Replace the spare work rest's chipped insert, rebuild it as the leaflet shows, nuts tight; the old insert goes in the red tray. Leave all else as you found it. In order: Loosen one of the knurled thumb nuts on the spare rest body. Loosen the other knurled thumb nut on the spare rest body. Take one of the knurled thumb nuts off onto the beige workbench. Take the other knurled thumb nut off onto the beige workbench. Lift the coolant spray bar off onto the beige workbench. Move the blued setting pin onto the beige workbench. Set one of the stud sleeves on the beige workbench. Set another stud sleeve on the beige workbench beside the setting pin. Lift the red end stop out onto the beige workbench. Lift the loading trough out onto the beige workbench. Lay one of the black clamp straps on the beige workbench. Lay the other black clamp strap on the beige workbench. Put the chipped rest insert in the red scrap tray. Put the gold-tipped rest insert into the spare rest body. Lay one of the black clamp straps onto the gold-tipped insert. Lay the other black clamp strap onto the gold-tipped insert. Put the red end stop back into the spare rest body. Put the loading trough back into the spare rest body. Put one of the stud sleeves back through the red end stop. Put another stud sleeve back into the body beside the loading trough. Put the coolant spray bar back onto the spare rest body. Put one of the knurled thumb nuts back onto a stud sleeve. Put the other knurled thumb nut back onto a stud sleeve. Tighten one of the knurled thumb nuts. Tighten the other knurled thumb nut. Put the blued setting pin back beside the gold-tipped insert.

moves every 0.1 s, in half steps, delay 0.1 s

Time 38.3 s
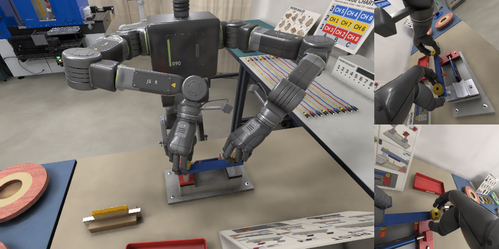C539 R495615348500600500454500411037t515520624i523573625m506573625r490540566l479539559e430553381 L536615355500600500595500532038t515480624i524427625m506427625r490460566l479461559e605563422

R497498504500582502500m500499500e573486503 L496498501500582500500t500499500
R497496504500558500500t500505500i500496500m500495500e548484504 L495496503500558500500t500495500i500504500m500505500
R497496504500534500500 L497498504500534500500
Rt500505500i500496500m500495500 Lt500495500i500505500m500505500
R500498502500500500500t500504500i500496500m500495500 L500498502498500498500t500496500i500505500m500505500
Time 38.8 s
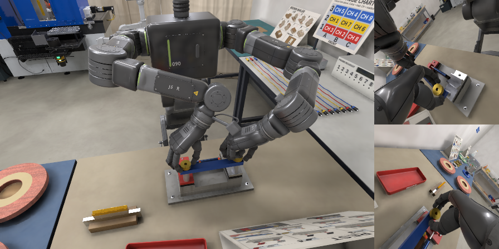C539 R495615348500600500411500455031t515524624i523570625m506570625r490540566l479539559e445550381 L535615355499600500595501470031t515476624i524430625m506431625r490460566l479461559e592568412

R500498502500482500500t500504500i500501500m500499500 L500498502498484498500t500501500
R500498502500464500500i500498500m500497499 L500498502500466498500t500495499i500501500m500502499
R500498502500438500500t501511497i499494498m500494497r500500498l500500498 L500498502500438500500t501486496i499504498m500506497r500500497l500499498
R498498502502412500500t501517494i499490497m499490496r500500497l501500497e435476503 L500498500500410500500t502478494i499507498m500509496e563486548
R498498502500400500500t500513496i499493498m500492497 L500498502500398500500t502479494i499508498m500510496r500500497l501500497e560466549
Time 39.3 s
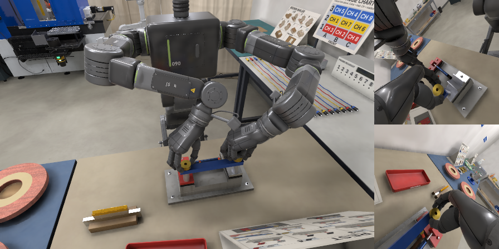C539 R495615348499600500422499437026t516527624i524568625m506568625r490540565l478539559e441549381 L535615355501600500600499490026t515474624i524434625m506433625r490460565l479461559e597568416

R500496502500408498500r500500497l501501497 L500496502500406500500i498509498m499511496r500500497l501500498
R500496502500414498500t500514496r500500497 L500498502498414500500m499512496r500500497l501500498e531456530
R500498502500420498500l500500498 L500498500498420500500r500500497l500500498
R500496502500424500500t501515496r500501497l500500498 L500498500500422500500t501483495i499508498m500510497r500500497l500500498
R500496500500424500500i499493498m500492497l500501498e436502517 L500498500500424500500t501481494i499510497m500511496l500500498e500490500
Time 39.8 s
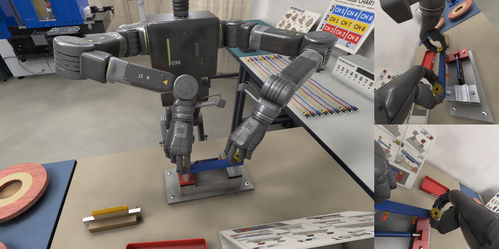C539 R495615348499600500491500400025t515528624i523567625m506567625r490540560l479540555e422545383 L535615355501600500576500565025t516473624i523434625m506433625r490460561l479460555e608558425

R500498500500420498500t501516495r500501497l500501498 L502500502500420500500r500499497l500499498
R500498502500416498500t501517495r500501498l500501498e444496520 L502498500500414500500i499509497l500499498
R502498502502414500500t501520494i499492498m499491497 L502498500500410500500
R502498502502416500500t501519494r500501499l500501499 L502498500498414500500t501483495i499508498m500510496r499499499l500499499
R502498502500422498500r500501499e478508508 L502498500498422500500t501481495i498508498m500511496
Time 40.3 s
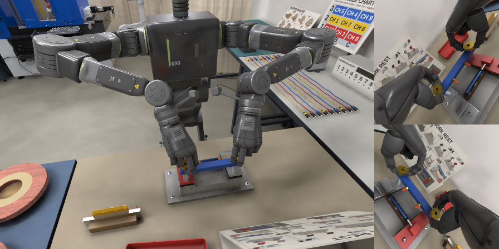C539 R495615348499600501558501419024t516528624i523567625m506567625r490541557l478541552e408545388 L535615355500600500515500599025t515473624i524434625m506433625r490459557l479459552e605556422

R502498502500426498500r500501499 L502498502500426500500t501483495i498507498m500510496r500499499l500499499
R502496502500428500500e488546498 L504498503500428500500t501485496i499506499m499509497r500498499
R504496503500424500500e495582491 L504498503500426498500t501486496m499508497
R504496503498422498500e508592489 L504498503502424498500t500486496
R502498502500416498500e531584485 L504500503502416500500t500485496e434506458
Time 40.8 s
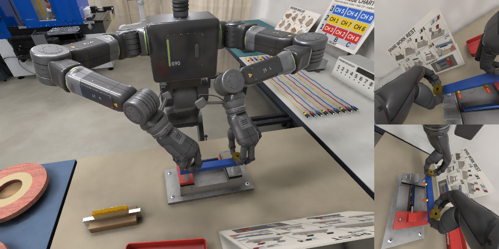C539 R495615348499600501596501471024t516527624i523567625m505566625r490542556l478542551e404554388 L535615355500600499451501587025t516473624i524434625m506433625r490457556l478458551e594557413

R504498503500402500500 L503500505500402500500t500486496i499505498e418484459
R504498503500398500500t499519494 L503500505500400498500e415460465
R503498505500412500500 L503498505500414498500t500484496i498506498e422460472
R503496505500434500500t499511497i500495499m500495498 L503498505500436500500t500491498i499503499m500504498e448474485
R503496505500458502500t500501500i500499500m500499500 L503498505500462500500t500499500i500500501m500501500
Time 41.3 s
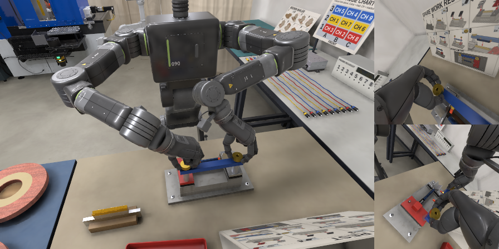C539 R495615348501600500589499546024t516528624i523567625m505566625r490542556l478542551e417567383 L535615355500600500404500528025t516474624i524434625m506433625r490457556l478458551e575552404

Rt500499500i500501500m500501500 L503498505500484500500t500501500i501499500m500499500
R503498505499498504500t500499500i500502500m500502500 L501498504500498500500t500501500i500498500m500498500
R501498504500512502500t499499500i500503500m500503500 L501498504500514500500t500501500i500498500m500497500
R501498504500530502500t500498500i500503500m500503500 L500498502500532500500t500502500i500497500m500497500
R500498502500556502500t500498500m500503500 L502498502500556500500t500504500i500496500m500497500e534482514
